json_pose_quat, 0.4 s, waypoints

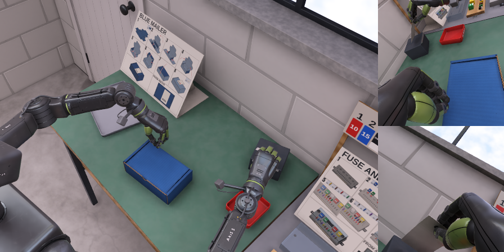R 724 -350 1021, 83 15 -53, 52 10 85, 0, tips 15 43 123, 20 53 125, 4 52 125, -12 47 120, -27 51 109. L 554 -8 978, -13 -7 -99, -46 89 0, 0, tips 15 -42 123, 22 -51 126, 4 -50 125, -13 -51 122, -28 -53 109. Base. Camera 18 -572 2012, 50 39 -77, 61 -79 0
{"right": {"position": [0.724, -0.350, 1.021], "rotation": [0.311, 0.560, 0.673, 0.370], "gripper": 0.000, "thumb": [0.015, 0.043, 0.123], "index": [0.020, 0.053, 0.125], "middle": [0.004, 0.052, 0.125], "ring": [-0.012, 0.047, 0.120], "little": [-0.027, 0.051, 0.109]}, "left": {"position": [0.554, -0.008, 0.978], "rotation": [0.070, 0.239, -0.968, 0.019], "gripper": 0.000, "thumb": [0.015, -0.042, 0.123], "index": [0.022, -0.051, 0.126], "middle": [0.004, -0.050, 0.125], "ring": [-0.013, -0.051, 0.122], "little": [-0.028, -0.053, 0.109]}, "base": [0.000, 0.000, 0.000]}

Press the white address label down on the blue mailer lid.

{"right": {"position": [0.665, -0.280, 1.019], "rotation": [0.333, 0.580, 0.646, 0.368], "thumb": [0.018, 0.062, 0.114], "index": [0.020, 0.040, 0.119], "middle": [0.004, 0.045, 0.122], "ring": [-0.012, 0.048, 0.120]}, "left": {"position": [0.553, -0.004, 0.977], "thumb": [0.015, -0.044, 0.123], "index": [0.022, -0.049, 0.125], "middle": [0.004, -0.049, 0.124], "ring": [-0.013, -0.050, 0.122]}}
